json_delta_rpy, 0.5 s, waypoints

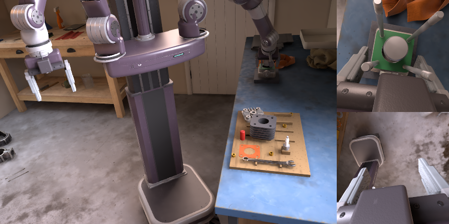R 301 -405 366, 0 0 -100, 0 -100 0, 94. L 19 625 93, -45 35 -82, 62 78 -1, 90. Base. Camera 1156 -324 706, -82 26 -51, 37 92 -13

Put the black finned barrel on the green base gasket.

{"right": {"position": {"x": -0.5, "y": -0.6, "z": -0.1}, "rotation": {"roll": 0.1, "pitch": 0.0, "yaw": 0.0}}, "left": {"position": {"x": -4.8, "y": 10.8, "z": 113.0}, "rotation": {"roll": 3.1, "pitch": -20.9, "yaw": -5.1}}, "base": {"forward": -0.1, "left": 0.1, "turn_left": 0.0}}
